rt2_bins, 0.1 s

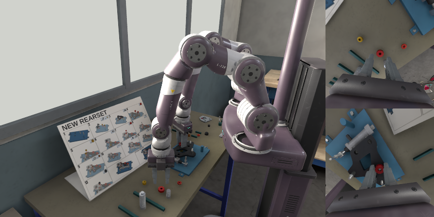R 335 -18 56, 0 0 -100, 71 -70 0, 25. L 367 260 61, 0 -1 -100, -97 -26 0, 35. Base. Camera 204 871 623, 23 -89 -39, -97 -25 0

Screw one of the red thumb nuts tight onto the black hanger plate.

0 128 128 128 128 128 128 148 128 128 128 128 128 128 160 128 128 128
